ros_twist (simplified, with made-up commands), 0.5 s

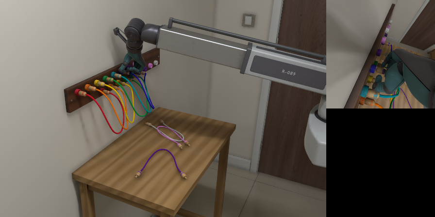R 889 64 313, 42 26 -87, -14 -93 -34, 12, tips 17 26 104, 17 70 106, 6 35 86, -8 30 76, -18 31 69. Base. Camera 188 1267 784, 36 -83 -42, -91 -40 1

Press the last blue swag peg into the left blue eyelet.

twist: {linear: {x: -0.009, y: -0.001, z: 0.002}, angular: {x: 0.00, y: 0.00, z: -0.02}}
gripper: {position: 0.012}
thumb: {thumb_x: 0.001, thumb_y: 0.003, thumb_z: 0.000}
index: {index_x: 0.000, index_y: 0.000, index_z: 0.000}
middle: {middle_x: 0.000, middle_y: 0.000, middle_z: 0.000}
ring: {ring_x: -0.002, ring_y: 0.001, ring_z: 0.002}
little: {little_x: 0.000, little_y: 0.002, little_z: 0.002}
cmd_vel: {linear: {x: 0.000, y: 0.000}, angular: {z: 0.000}}
